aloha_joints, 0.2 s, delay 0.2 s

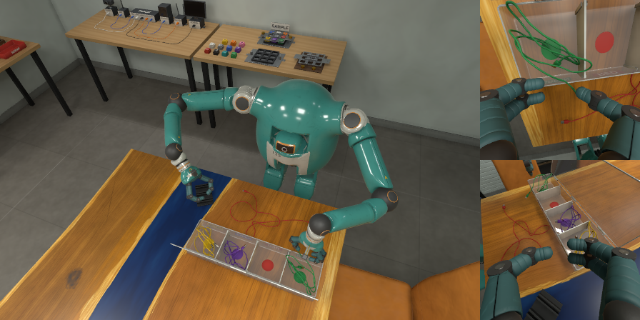R joints 28 84 -21 111 -61 48 -139, 454 -256 962, 31 71 -63, 91 -41 -1, 20, tips 0 -19 129, 12 18 130, -12 18 130. L joints 63 47 -41 93 -110 97 -51, 509 188 875, 2 -9 -100, -17 -98 9, 43, tips 0 31 130, 12 -29 131, -12 -29 131. Torso joints 469. Base. Camera 1058 188 2017, -60 -28 -75, -37 93 -4
[1.101, 0.823, -0.717, 1.620, -1.914, 1.700, -0.891, 0.34, 0.000, 0.031, 0.130, 0.012, -0.029, 0.131, -0.012, -0.029, 0.131, 0.495, 1.458, -0.366, 1.937, -1.066, 0.838, -2.434, 0.16, 0.000, -0.019, 0.129, 0.012, 0.018, 0.130, -0.012, 0.018, 0.130, 0.469, 0.000, 0.000, 0.000]

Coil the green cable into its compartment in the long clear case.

[0.944, 0.809, -0.648, 1.823, -1.991, 1.629, -0.318, 0.21, 0.000, 0.023, 0.130, 0.012, -0.019, 0.131, -0.012, -0.019, 0.131, 0.496, 1.458, -0.366, 1.937, -1.067, 0.837, -2.434, 0.16, 0.000, -0.019, 0.129, 0.012, 0.018, 0.130, -0.012, 0.018, 0.130, 0.469, 0.000, 0.000, 0.000]
